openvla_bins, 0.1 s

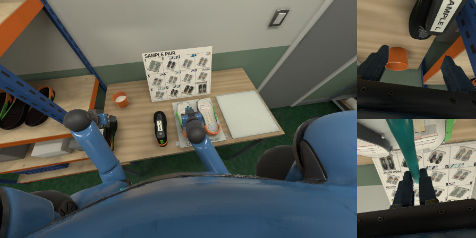R 58 -48 703, -6 -50 87, -99 15 1, 15. L -382 6 640, -21 1 98, -97 11 -21, 94. Base. Head -10 60. Camera 702, 0 -50 -87

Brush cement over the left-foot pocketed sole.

124 125 129 129 124 120 1 128 128 128 128 128 128 255 128 128 128 128 128
